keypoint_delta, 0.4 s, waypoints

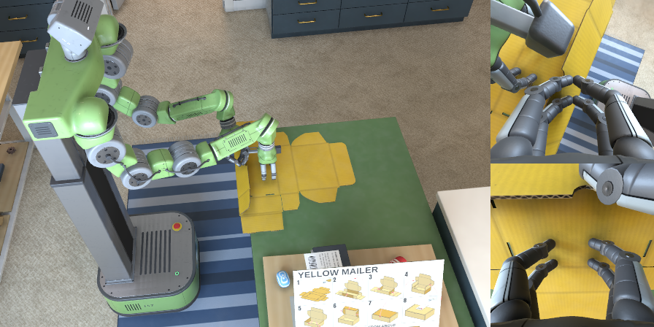R 10 1532 1202, 1 100 1, -9 -1 100, 49, tips 19 -33 147, 18 33 147, -18 33 147, -18 -33 146. L -98 1495 1222, 21 87 -43, -90 0 -44, 0, tips 18 7 146, 18 -6 146, -18 -5 145, -18 7 146. Base. Camera 2350, -4 78 63, 100 5 0

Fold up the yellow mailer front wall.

R499508501498500493498500503t499500500i500504501m500499500r500500500 L493501501502498495510498501t500501499i500500499m500498500r500499499 B500500500
